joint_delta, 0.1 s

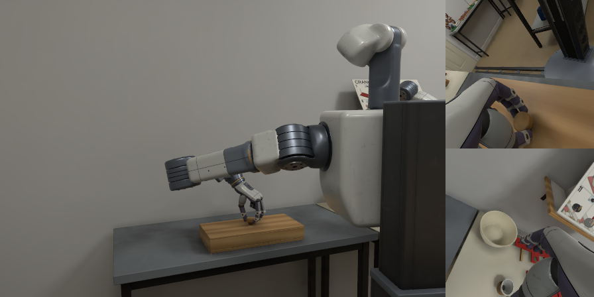R joints 76 54 -44 109 -115 99 -139, 555 -285 1141, 0 0 -100, 100 0 0, 96, tips 15 -12 123, 21 106 124, 4 106 125, -13 107 122, -28 104 102. L joints 60 61 -68 94 112 -85 -91, 448 279 879, 0 0 -100, 49 87 0, 22, tips 14 -25 124, 23 -63 125, 6 -62 124, -10 -43 56, -22 -42 51. Torso joints 687. Base. Camera -766 445 1281, 99 -5 -11, -6 -100 -3

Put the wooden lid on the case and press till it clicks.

R501500500499501501500500 L500501502503501498503485t505460482i497521492m500518491r500501499l500500500 B500500500
